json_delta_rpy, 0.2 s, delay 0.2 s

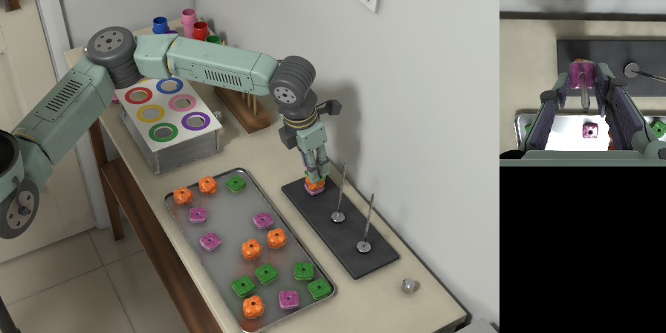R 829 32 97, 24 5 -97, 20 -98 0, 34. Base. Camera 421 -857 1049, 21 68 -70, 95 -30 -1

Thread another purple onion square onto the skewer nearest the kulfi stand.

{"arm": {"position": {"x": -0.1, "y": -0.4, "z": -0.2}, "grip": 0.37}}
